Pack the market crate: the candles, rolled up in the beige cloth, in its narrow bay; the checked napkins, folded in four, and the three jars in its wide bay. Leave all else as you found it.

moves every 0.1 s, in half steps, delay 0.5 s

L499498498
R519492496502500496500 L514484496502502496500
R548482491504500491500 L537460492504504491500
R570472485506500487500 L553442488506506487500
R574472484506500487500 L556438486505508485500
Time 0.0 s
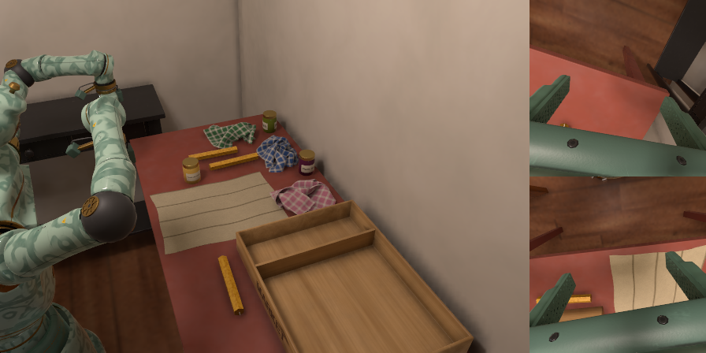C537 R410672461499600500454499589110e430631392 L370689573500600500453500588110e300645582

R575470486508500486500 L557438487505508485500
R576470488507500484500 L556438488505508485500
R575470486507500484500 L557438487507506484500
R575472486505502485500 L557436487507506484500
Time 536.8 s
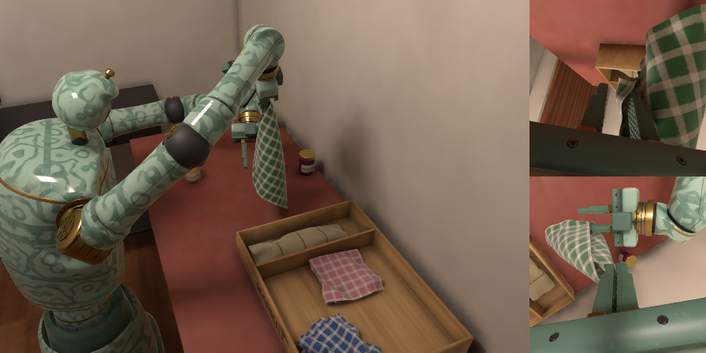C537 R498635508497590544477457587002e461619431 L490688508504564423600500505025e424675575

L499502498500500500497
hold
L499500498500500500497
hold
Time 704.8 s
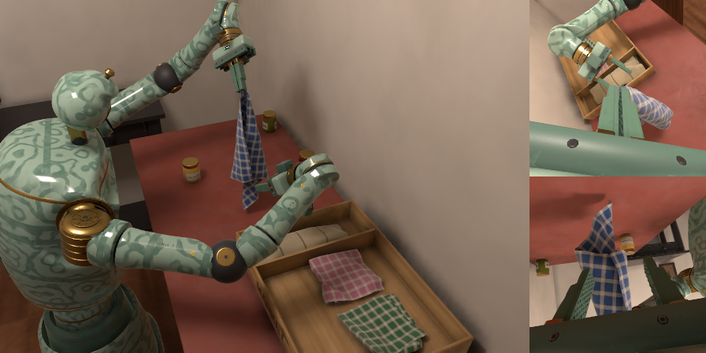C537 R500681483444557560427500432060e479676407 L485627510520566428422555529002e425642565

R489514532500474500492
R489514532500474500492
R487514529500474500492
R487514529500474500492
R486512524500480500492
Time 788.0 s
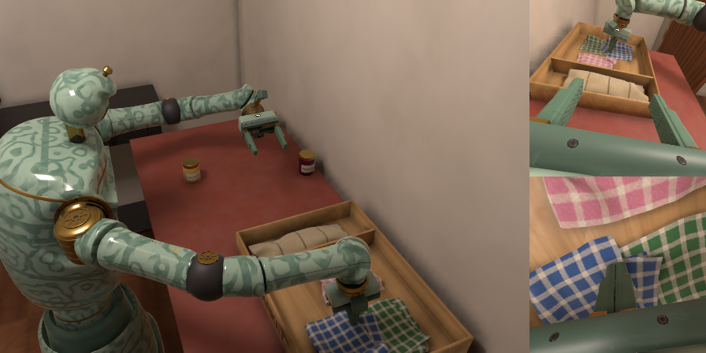C537 R551721404515599502595485527000e472662386 L503674510534529410406500465080e419679580

R489496513470500497500
R489498513470500497500e508482530
R493502509480498498500
R495508503
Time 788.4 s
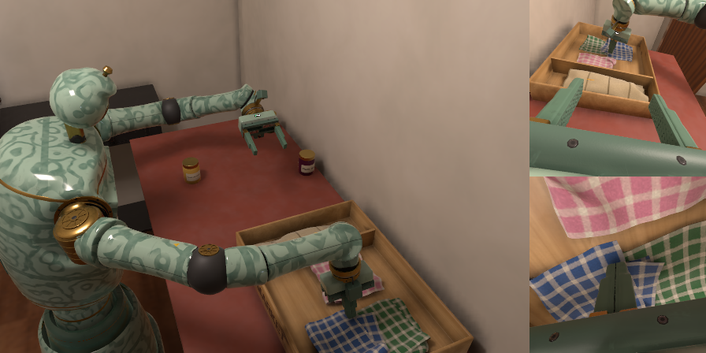C537 R549720406517597482595489531000e473660388 L503674510534529410406500465080e419679580

R496512500
R495514499
hold
R500502500
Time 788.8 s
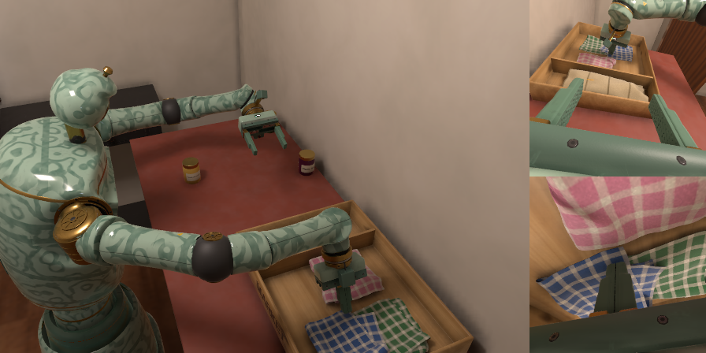C537 R547720409519591464594493533000e475657393 L503674510534529410406500465080e419680580

hold
hold
R498500501
R498502501
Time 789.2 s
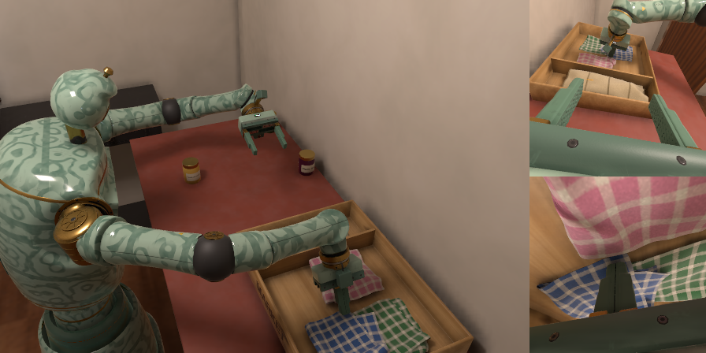C537 R547723409519591464594493533000e475658393 L504674510534529410406500465080e419679580

R498504501
R498504501
hold
hold
R502502499
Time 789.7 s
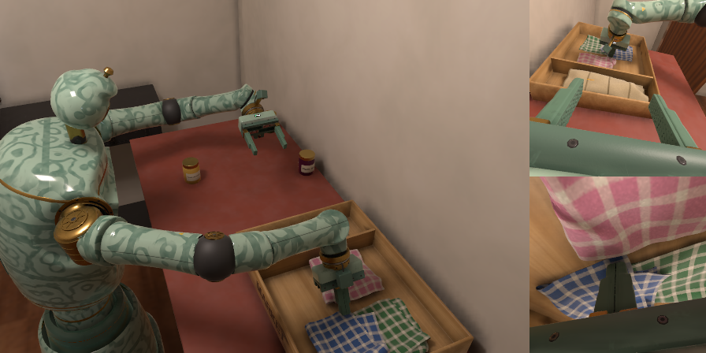C537 R547723409519591464594493533000e475658393 L504674510534529410406500465080e419679580

R505502501
R508502502
R509502504
R510500501
R510500501
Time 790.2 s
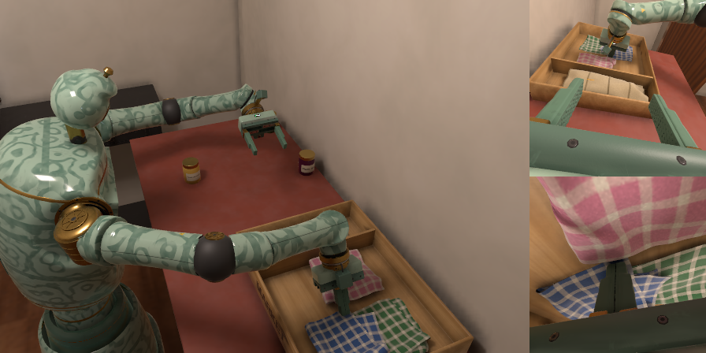C537 R547724409519591464594493533000e475658393 L503674510534529410406500465080e419679580

R510502501
R509500504
R509500504
R508500502
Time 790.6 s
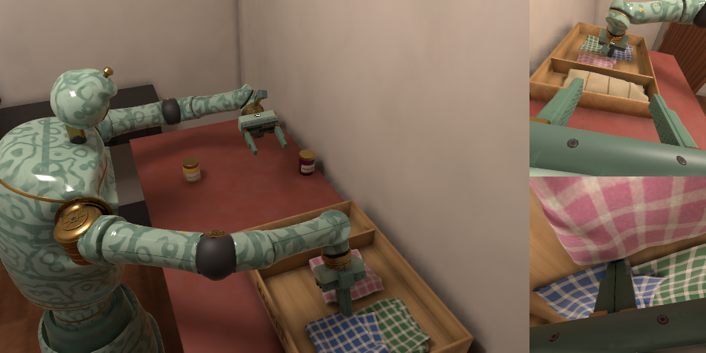C537 R548724410519591464594493533000e476659395 L503674510534529410406500465080e419679580

R504500500
hold
hold
hold
